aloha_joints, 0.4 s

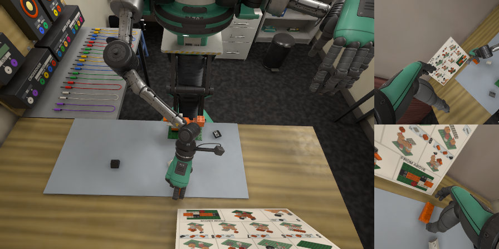R joints 68 8 -85 58 31 -67 77, 617 -19 77, 0 -2 -100, 97 -26 1, 75, tips 15 2 124, 24 92 125, 6 91 125, -10 40 66, -21 39 59. L joints 80 61 -37 109 79 -99 25, 458 262 486, 0 0 -100, -97 25 0, 96, tips 15 12 123, 21 -106 124, 4 -106 125, -13 -107 122, -28 -104 102. Torso joints 345. Base. Camera 773 -18 739, -53 1 -85, -3 100 3
[1.402, 1.059, -0.652, 1.903, 1.386, -1.732, 0.444, 1.00, 0.015, 0.012, 0.123, 0.021, -0.106, 0.124, 0.004, -0.106, 0.125, -0.013, -0.107, 0.122, -0.028, -0.104, 0.102, 1.179, 0.143, -1.486, 1.010, 0.541, -1.164, 1.348, 0.78, 0.015, 0.002, 0.124, 0.024, 0.092, 0.125, 0.006, 0.091, 0.125, -0.010, 0.040, 0.066, -0.021, 0.039, 0.059, 0.345, 0.000, 0.000, 0.000]

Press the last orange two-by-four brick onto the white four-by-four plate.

[1.402, 1.058, -0.652, 1.902, 1.386, -1.732, 0.444, 1.00, 0.015, 0.012, 0.123, 0.021, -0.106, 0.124, 0.004, -0.106, 0.125, -0.013, -0.107, 0.122, -0.028, -0.104, 0.102, 1.162, 0.126, -1.491, 0.971, 0.527, -1.133, 1.351, 0.77, 0.015, 0.002, 0.124, 0.024, 0.091, 0.125, 0.006, 0.091, 0.125, -0.010, 0.040, 0.065, -0.021, 0.039, 0.059, 0.345, 0.000, 0.000, 0.000]
